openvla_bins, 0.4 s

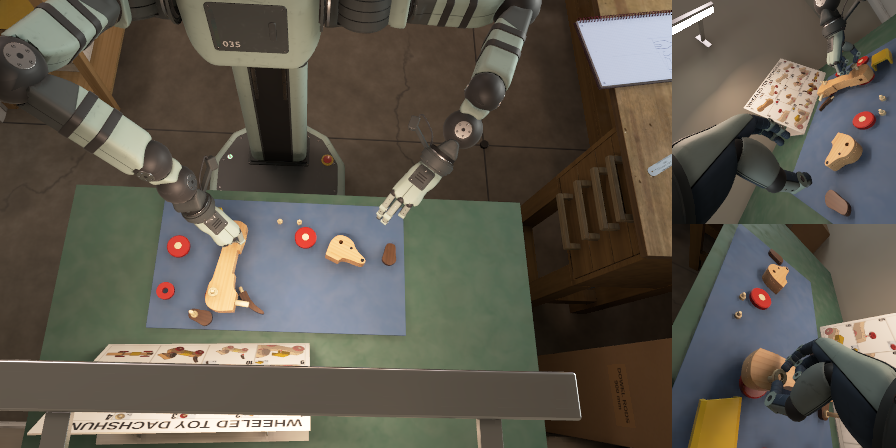R -236 19 1031, -18 22 96, 77 64 0, 8, tips 15 24 90, 15 52 91, 5 37 55, -9 35 49. L 111 -31 950, -29 53 80, 59 -56 58, 52, tips 13 -7 105, 20 -71 106, 5 -71 105, -8 -34 55. Base. Camera 1065, 6 -32 -95

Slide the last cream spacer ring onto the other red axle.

129 127 123 128 128 128 0 128 128 128 128 128 128 128 128 128 128 128 128 128 128 128 128 128 128 165 128 128 128 128 128 128 128 128 128 128 128 128 128 128 128
